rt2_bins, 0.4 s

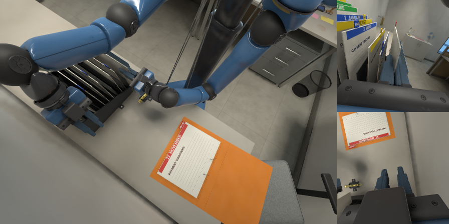R 710 52 310, -10 49 -87, 98 19 0, 22. L 489 -101 241, 17 -98 -5, -97 -18 17, 6. Base. Camera 681 260 760, -34 -19 -92, -69 71 11

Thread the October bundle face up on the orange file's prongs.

0 128 128 128 128 128 128 194 114 204 128 128 128 128 254 128 128 128
